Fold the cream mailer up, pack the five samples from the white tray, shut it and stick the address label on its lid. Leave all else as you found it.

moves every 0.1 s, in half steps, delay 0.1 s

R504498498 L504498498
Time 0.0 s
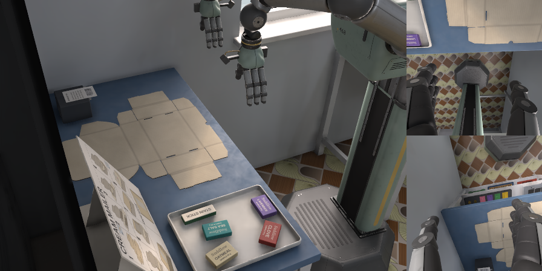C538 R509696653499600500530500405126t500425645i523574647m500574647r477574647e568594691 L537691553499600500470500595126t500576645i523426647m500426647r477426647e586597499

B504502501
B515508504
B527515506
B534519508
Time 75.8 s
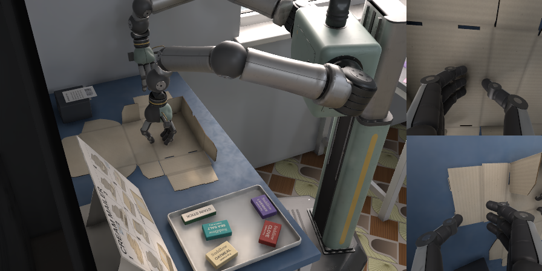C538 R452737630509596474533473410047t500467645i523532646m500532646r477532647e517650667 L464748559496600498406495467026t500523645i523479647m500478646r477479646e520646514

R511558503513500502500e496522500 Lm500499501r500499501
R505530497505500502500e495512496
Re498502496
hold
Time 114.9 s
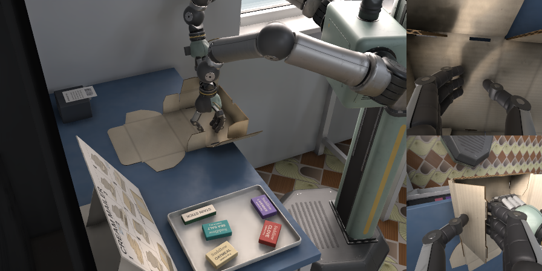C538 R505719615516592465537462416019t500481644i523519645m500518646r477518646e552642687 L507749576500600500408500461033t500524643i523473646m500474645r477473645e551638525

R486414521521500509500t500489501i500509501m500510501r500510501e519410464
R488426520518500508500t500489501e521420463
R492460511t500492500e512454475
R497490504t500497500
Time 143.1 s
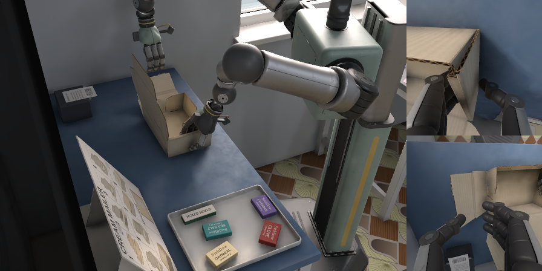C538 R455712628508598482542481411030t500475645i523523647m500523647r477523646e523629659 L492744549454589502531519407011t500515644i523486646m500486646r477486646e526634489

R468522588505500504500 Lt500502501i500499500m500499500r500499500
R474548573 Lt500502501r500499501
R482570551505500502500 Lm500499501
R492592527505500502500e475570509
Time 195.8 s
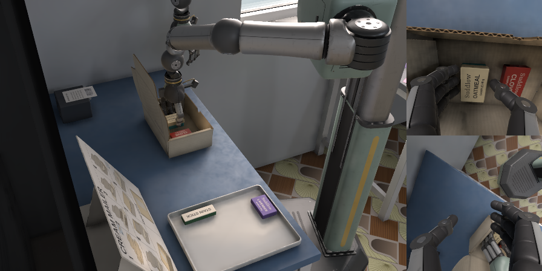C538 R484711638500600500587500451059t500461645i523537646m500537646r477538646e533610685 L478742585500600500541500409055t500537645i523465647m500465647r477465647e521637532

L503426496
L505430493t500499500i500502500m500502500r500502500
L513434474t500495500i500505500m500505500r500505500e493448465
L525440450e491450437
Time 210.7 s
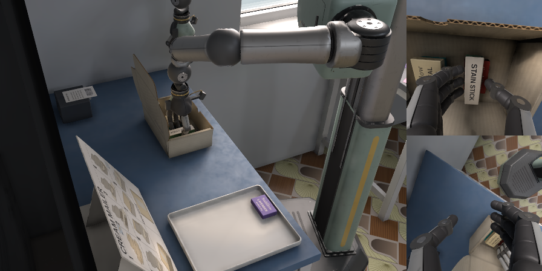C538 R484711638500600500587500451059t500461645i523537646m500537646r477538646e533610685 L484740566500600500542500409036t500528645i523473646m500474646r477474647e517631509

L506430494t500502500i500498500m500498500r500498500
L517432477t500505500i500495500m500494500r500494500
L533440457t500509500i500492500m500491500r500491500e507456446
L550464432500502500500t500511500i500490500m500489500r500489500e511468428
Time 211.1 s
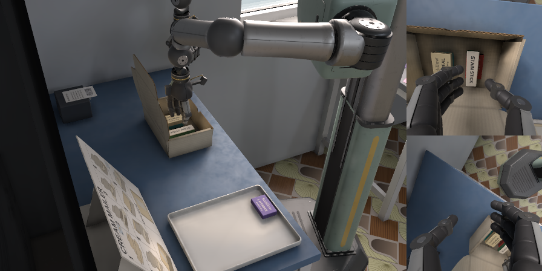C538 R484711639500600500587500451059t500461645i523537646m500537646r477538646e533610685 L486725563500600500541500409042t500530645i523471646m500471646r477471647e518621500

L562486418t500512500i500488500m500489500r500488500e516484412
L566500412t500513500i500488500m500488500r500488500e520494412
L566504412t500513500i500488500m500488500r500488500
L564504413t500512500i500490500m500489500r500490500
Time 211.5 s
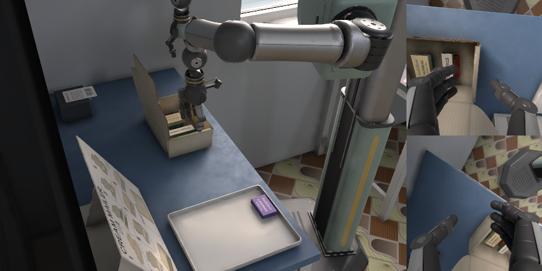C538 R484711638500600500587500451059t500461645i523537646m500537646r477538646e533610685 L499722545499600500541501409067t500543645i523458647m500458647r477457647e523619480

L564504413499500498500t500508500i500493500m500493500
L565504414
L567502414e547494420
L566498412
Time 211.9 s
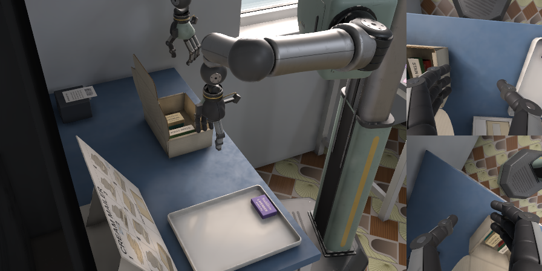C538 R484711638500600500587500451059t500461645i523537646m500537646r477538646e533610686 L512723527499600500540500409085t500552645i523450647m500449647r477450647e532618461

L565496414501502497500
L564496413
L564496413
L566494412
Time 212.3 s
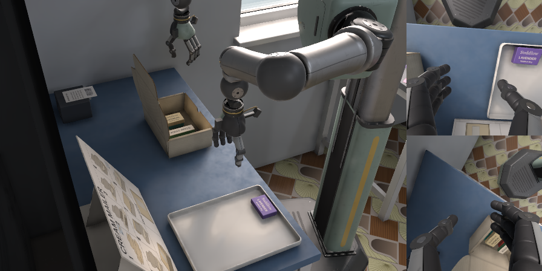C538 R484711638500600500587500451059t500461645i523537646m500537646r477538646e533610686 L526723508500600501540500408085t500552645i523449647m500449647r477450647e549619442

L565494414e601508427
L565496414e611512433
L561502416500502500500e619522442
L551526431
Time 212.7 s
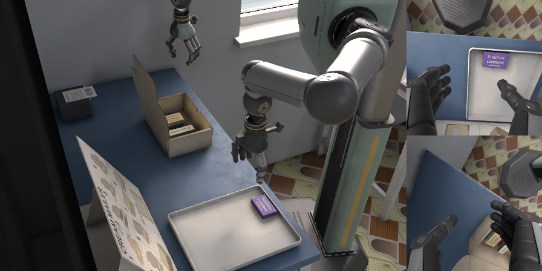C538 R484711638500600500587500451059t500461645i523537646m500537646r477538646e533610685 L540722488500600500539500408085t500552645i523449647m500449647r477450647e574623427

L538544449
L521534472
hold
hold
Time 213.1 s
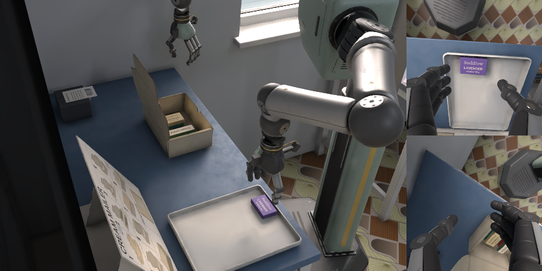C538 R484711638500600500587500451059t500461645i523537646m500537646r477538646e533610685 L547729479501600500539500408085t500552645i523449647m500449647r477450647e584628423

hold
L503498501
hold
hold
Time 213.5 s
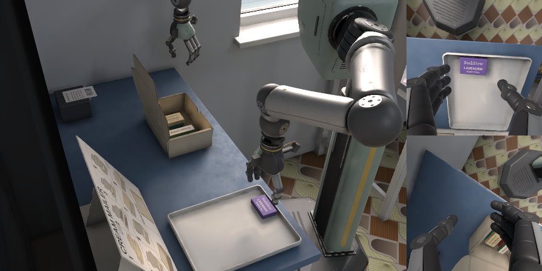C538 R484711638500600500587500451059t500461645i523537646m500537646r477538646e533610685 L547729479501600500539500408085t500552645i523449647m500449647r477450647e583628424

hold
L501498502
hold
hold
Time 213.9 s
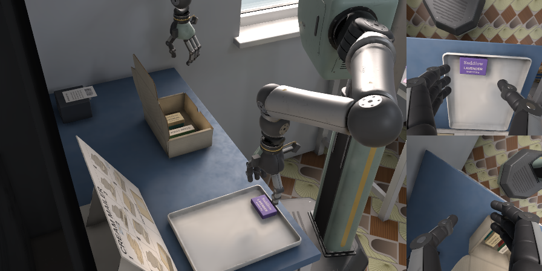C538 R484711638500600500587500451059t500461645i523537646m500537646r477538646e533610685 L547729479501600500539500408085t500552645i523449647m500449647r477450647e583628424

hold
L500528500
Re496502497 L499556498e488532502
L499566498501500502500e491542505
Re498498496 L502564499
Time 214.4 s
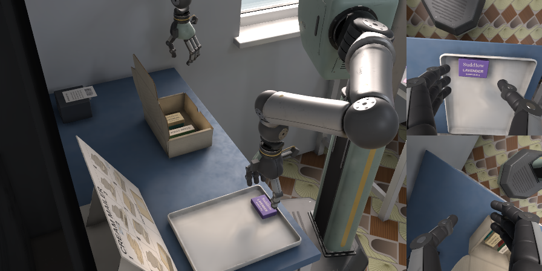C538 R484711638500600500587500451059t500461645i523537646m500537646r477538646e533611685 L546737479501600500539500408085t500552645i523449647m500449647r477450647e581633424

L503546501
L501526502e493516504
L501518502e498516501
L503516501e500514500
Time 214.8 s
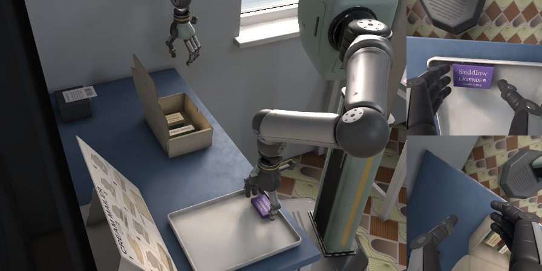C538 R484711638500600500587500451059t500461645i523537646m500537646r477538646e533610685 L546746479500600500539500408085t500552645i523449647m500449647r477450647e579637425

hold
hold
hold
Lt500496500i500502500m500502500r500501500
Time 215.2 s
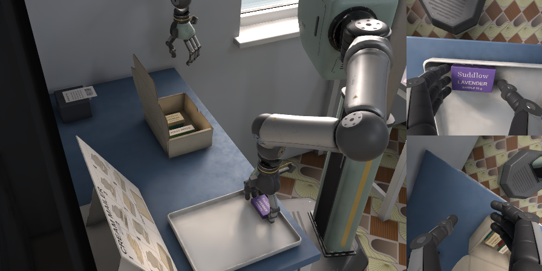C538 R484711638500600500587500451059t500461645i523537646m500537646r477538646e533610685 L546748479500600500539500408085t500552645i523450647m500449647r477450647e580638425

Lt500493500i500505500m500505500r500505500
Li500509500m500508500r500508500
Lt500495500i500505500m500505500r500510500
Lt500494500i500505500m500505500r500505500
Lt500503500i500501500m500505500r500504500
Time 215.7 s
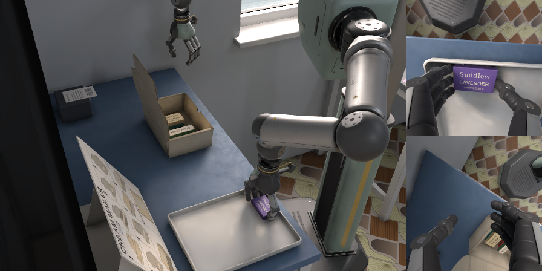C538 R484711638500600500587500451059t500461645i523537646m500537646r477538646e533610685 L546748479500600500539500408073t500546645i523456647m500455647r477457647e580638425

Lt500505500r500499500
Lt500491500i500506500m500505500r500506500
L503496501t500475497i500513499m500510499r500512499
L503470501t500465493i500518498m500516498r500518498
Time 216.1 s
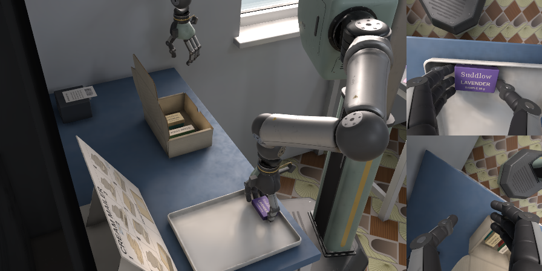C538 R484711638500600500587500451059t500461645i523537646m500537646r477538646e533610685 L546748479500600500539500408070t500546645i523458647m500458647r477460647e580638425

L502442499t500468493m500518498
L502430499t500469493i500521497m500523497r500513498
L503434501t500475495i500517498m500518498r500503499
L503460501t500481497i500514498m500515498r500496500
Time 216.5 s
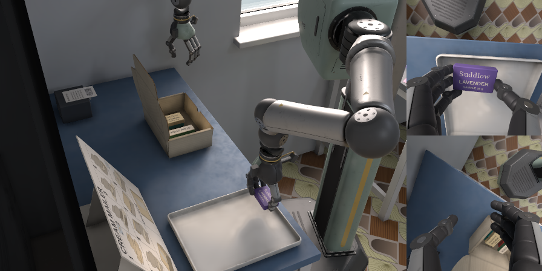C538 R484711638500600500587500451059t500461645i523537646m500537646r477538646e533610685 L546734479499600501539501408069t500543645i523457647m500457647r477472646e585634423

Lt500485498i500512499m500512499r500493501
L500498500t500489499i500510499m500511499r500492501
Lt500491499m500510499
L501492502t500492500r500493501
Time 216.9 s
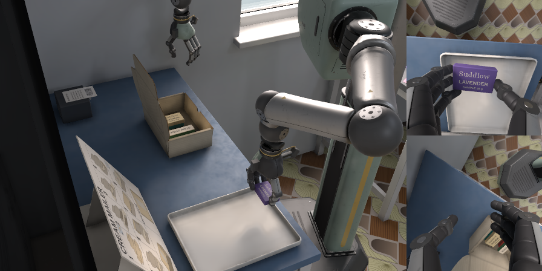C538 R484711638500600500587500451059t500461645i523537646m500537646r477538646e533610685 L546733479500600500539500408070t500543645i523457647m500456647r477467646e585633423

L493462513t500491499i500513499m500514499r500496500
L483436527t500488499i500513499m500515499r500499500
L465448553499500498500t500485499i500513499m500515499r500502500
L450476575t500484498r500501500e377466546
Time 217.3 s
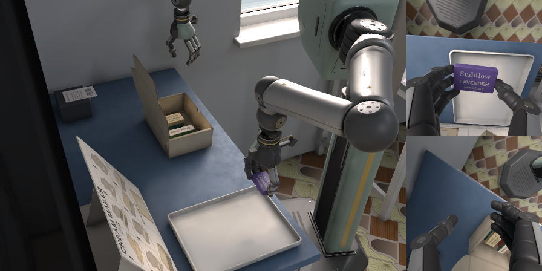C538 R485711638500600500587500451059t500461645i523537646m500537646r477538646e533610685 L542723485500600501539501408070t500545645i523458647m500457647r477466646e577630425

L439492585e364458565
L439498585498498501500t500485498r500499500
L443502583
L446502584
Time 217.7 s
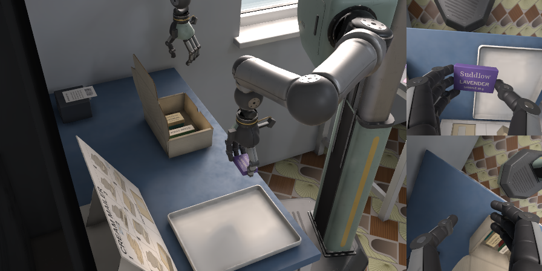C538 R484711638500600500587500451059t500461645i523537646m500537646r477538646e533610685 L528723504500600499540499408070t500545645i523458647m500457647r477467646e550624440

L442502586
L441502584t500486499m500513499e425494584
L441502584500500500500i500511499e431474590
L440498583t500487499r500499500e440476590
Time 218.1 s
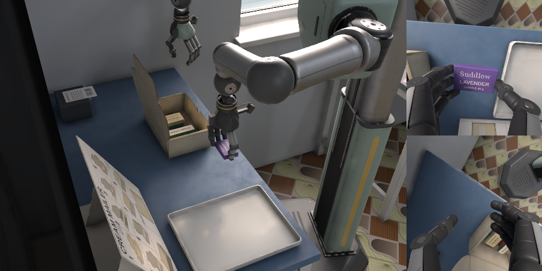C538 R484711638500600500587500451059t500461645i523537646m500537646r477538646e533610685 L515724523500600500540499408070t500545645i523458647m500457647r477467646e533622459

L440496583e449492587
L443498583e457502587
L442496582e463504586
L439492584501498502500e467502591
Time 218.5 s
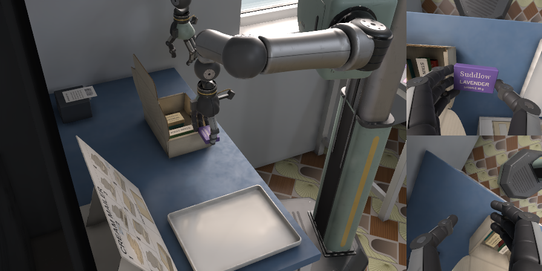C538 R484711638500600500587500451059t500461645i523537646m500537646r477538646e533610685 L502723541501600500540499408070t500545645i523458647m500457647r477466646e523621478

L439492585
L441492584
L441492584
L442496582
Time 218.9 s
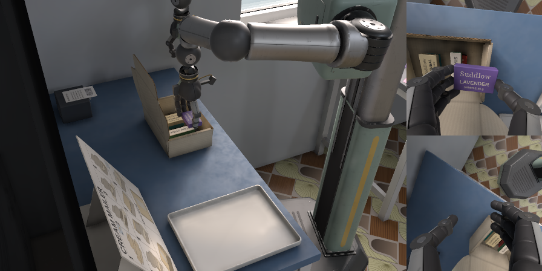C538 R484711638500600500587500451059t500461645i523537646m500537646r477538646e533610685 L488722560501600500541499409070t500545645i523458647m500457647r477466646e518622499

L445510575
L455520563
L474514537
hold
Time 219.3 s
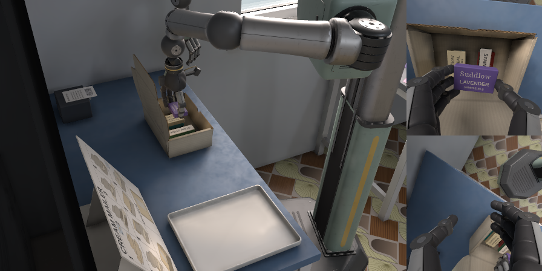C538 R484711639500600500587500451059t500461645i523537646m500537646r477538646e533610685 L479725574501600500541499409070t500545645i523458647m500457647r477466646e518626517

L502500495
hold
L503502496
L504520498e499508507
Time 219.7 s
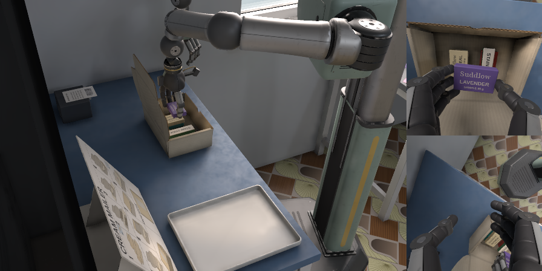C538 R484711638500600500587500451059t500461645i523537646m500537646r477538646e533610685 L478725574500600500541500409070t500545645i523458647m500457647r477466646e518626517

L504542500
L504552500501498502500
L504550498
L503540496
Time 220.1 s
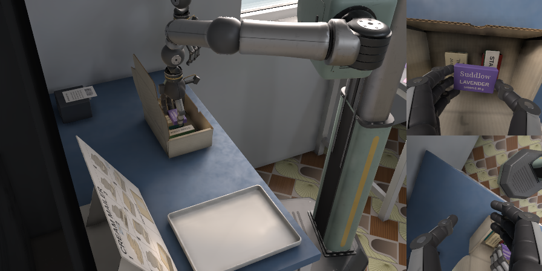C538 R484711638500600500587500451059t500461645i523537646m500537646r477538646e533610685 L479736574500600500542500409070t500545645i523458647m500457647r477466646e518632518

L504528498t500490499i500509499m500510499
L502514499t500497500i500503500m500503500
Lt500501500i500499500m500499500
hold
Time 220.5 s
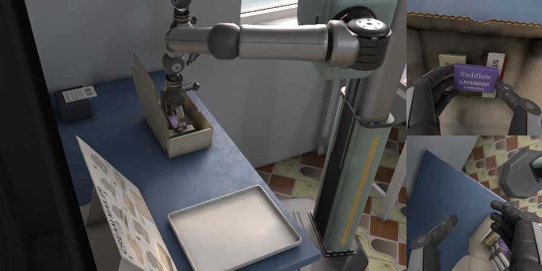C538 R484711638500600500587500451059t500461645i523537646m500537646r477538646e533610685 L479740574500600500542500409072t500546645i523458647m500457647r477466646e518635519

Li500499500m500499500r500498500
Lt500501500i500499500m500499500r500498500
L504498498t500503500i500497500m500497500r500495500
Lt500507500i500493500m500493500r500489500
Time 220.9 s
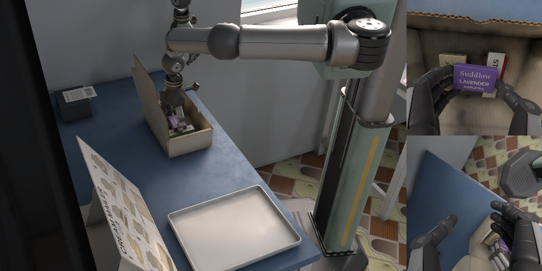C538 R484711638500600500587500451059t500461645i523537646m500537646r477538646e533610685 L479740574500600500542500409075t500547645i523456647m500455647r477465646e518635519

Lt500506500i500494500m500494500r500487500
Lt500503500i500497500m500497500r500489500
Lt500499500m500501500
Lt500499500
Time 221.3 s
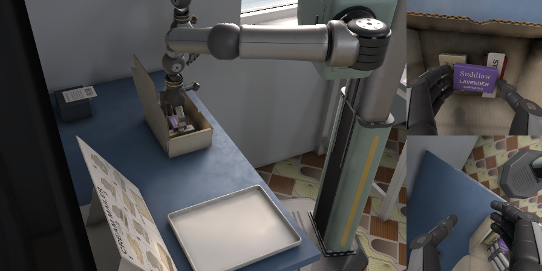C538 R484711638500600500587500451059t500461645i523537646m500537646r477538646e533610685 L479740574500600500542500409083t500552645i523451647m500450647r477452646e518635519

Lt500499500m500501500
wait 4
L503498496
hold
L503498496
hold
hold
L504456498
L505412497500504500500t500498500i500502500m500502500r500503500
